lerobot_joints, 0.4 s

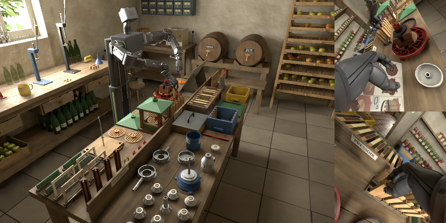R joints 85 38 -107 100 43 -60 83, 574 -129 171, 0 0 -100, 100 -2 0, 11, tips 12 27 104, 20 51 105, 5 51 105, -8 35 48, -18 35 43. L joints 99 73 -124 116 100 -32 -31, 432 244 179, 0 0 -100, -48 88 0, 47, tips 12 -9 105, 20 -68 105, 5 -69 106, -8 -34 56, -18 -33 50. Torso joints 839. Base. Camera 1334 -1715 907, -41 78 -47, 89 46 -2
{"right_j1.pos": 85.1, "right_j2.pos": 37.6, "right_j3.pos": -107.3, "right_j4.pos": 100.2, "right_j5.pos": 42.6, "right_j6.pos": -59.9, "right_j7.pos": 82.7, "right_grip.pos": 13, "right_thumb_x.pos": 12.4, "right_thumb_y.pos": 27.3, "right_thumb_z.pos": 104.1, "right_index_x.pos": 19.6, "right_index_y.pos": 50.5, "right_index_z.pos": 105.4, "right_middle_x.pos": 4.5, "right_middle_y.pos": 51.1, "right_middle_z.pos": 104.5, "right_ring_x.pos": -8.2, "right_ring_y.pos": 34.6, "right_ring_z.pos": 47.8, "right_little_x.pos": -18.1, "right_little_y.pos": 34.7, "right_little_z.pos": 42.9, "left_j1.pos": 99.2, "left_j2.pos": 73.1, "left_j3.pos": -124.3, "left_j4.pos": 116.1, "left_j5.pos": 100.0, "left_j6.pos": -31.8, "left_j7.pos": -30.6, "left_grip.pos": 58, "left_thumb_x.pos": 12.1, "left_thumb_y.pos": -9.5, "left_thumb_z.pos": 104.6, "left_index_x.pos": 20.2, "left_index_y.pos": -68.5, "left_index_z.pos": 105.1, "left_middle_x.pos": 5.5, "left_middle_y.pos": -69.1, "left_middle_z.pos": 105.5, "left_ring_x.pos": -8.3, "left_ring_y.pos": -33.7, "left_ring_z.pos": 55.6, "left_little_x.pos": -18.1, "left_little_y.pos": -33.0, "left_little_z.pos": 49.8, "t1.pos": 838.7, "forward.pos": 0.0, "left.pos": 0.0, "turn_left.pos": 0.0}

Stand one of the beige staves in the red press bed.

{"right_j1.pos": 86.2, "right_j2.pos": 45.8, "right_j3.pos": -110.7, "right_j4.pos": 125.6, "right_j5.pos": 34.6, "right_j6.pos": -74.9, "right_j7.pos": 98.9, "right_grip.pos": 0, "right_thumb_x.pos": 14.7, "right_thumb_y.pos": 47.3, "right_thumb_z.pos": 96.6, "right_index_x.pos": 18.0, "right_index_y.pos": 39.9, "right_index_z.pos": 101.6, "right_middle_x.pos": 4.3, "right_middle_y.pos": 42.7, "right_middle_z.pos": 100.5, "right_ring_x.pos": -9.0, "right_ring_y.pos": 35.3, "right_ring_z.pos": 47.0, "right_little_x.pos": -17.8, "right_little_y.pos": 34.7, "right_little_z.pos": 42.7, "left_j1.pos": 99.1, "left_j2.pos": 73.1, "left_j3.pos": -124.4, "left_j4.pos": 116.0, "left_j5.pos": 100.0, "left_j6.pos": -31.7, "left_j7.pos": -30.7, "left_grip.pos": 59, "left_thumb_x.pos": 12.1, "left_thumb_y.pos": -9.6, "left_thumb_z.pos": 104.6, "left_index_x.pos": 20.2, "left_index_y.pos": -68.6, "left_index_z.pos": 105.1, "left_middle_x.pos": 5.4, "left_middle_y.pos": -69.1, "left_middle_z.pos": 105.5, "left_ring_x.pos": -8.3, "left_ring_y.pos": -33.7, "left_ring_z.pos": 55.7, "left_little_x.pos": -17.9, "left_little_y.pos": -33.1, "left_little_z.pos": 49.8, "t1.pos": 839.1, "forward.pos": -0.1, "left.pos": -0.1, "turn_left.pos": 0.0}
